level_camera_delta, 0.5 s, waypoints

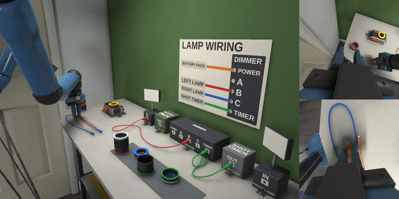R -413 415 1095, -8 99 10, 79 0 62, 16. L -566 173 1234, 53 70 48, 68 0 -74, 30. Base. Camera 448, -1 29 96, 100 2 0

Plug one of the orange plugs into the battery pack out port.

R599454389500561500492 L500500499500500500500 B500500500
